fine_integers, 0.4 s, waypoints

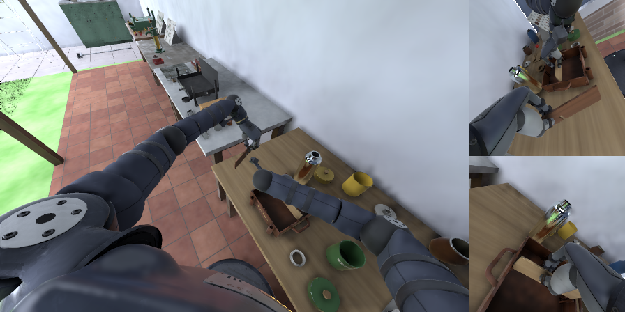R 500 -25 98, 7 -9 -99, 73 -67 11, 0, tips 15 37 124, 24 51 126, 6 53 126, -10 42 56, -22 41 51. L 620 170 166, 0 0 -100, 17 99 0, 0, tips 15 -38 124, 24 -52 126, 7 -53 126, -10 -43 56, -22 -42 51. Base. Head 24 50. Camera 121 31 717, 59 26 -77, 40 -92 0
50048,-2470,9828,27799,12202,387,0,1472,3711,12357,2374,5115,12564,600,5264,12558,-1010,4245,5606,-2199,4148,5079,62040,16957,16603,-2614,-31287,36,0,1475,-3806,12418,2372,-5224,12625,674,-5338,12558,-1013,-4323,5569,-2196,-4153,5095,0,0,0,4133,8715

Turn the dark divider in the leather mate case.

49940,-2514,7017,27800,12190,509,0,1704,5388,11703,2151,4312,12283,543,4481,12161,-1056,4194,5664,-2167,4147,5070,62029,16966,16617,-2615,-31286,39,0,1723,-5579,11741,2144,-4103,12171,544,-4582,12204,-1026,-4352,5553,-2155,-4153,5090,-6,0,-1,4133,8715
